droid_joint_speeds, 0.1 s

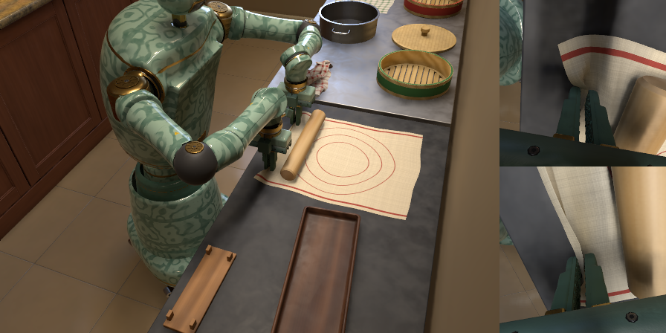R joints 106 35 -93 120 -126 106 -38, 451 -116 13, 0 -1 -100, 100 -1 0, 7. L joints 90 34 -75 121 125 -127 40, 448 110 13, 1 0 -100, 100 0 1, 8. Torso joints 166. Base. Camera 817 -1005 865, -33 67 -66, 92 40 -5

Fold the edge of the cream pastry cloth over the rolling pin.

[0.02, -0.02, 0.01, -0.01, 0.02, 0.02, 0.00, 0.98, 0.03, 0.01, 0.01, -0.01, 0.03, 0.00, -0.02, 0.92, 0.001, 0.000, 0.000, 0.00]
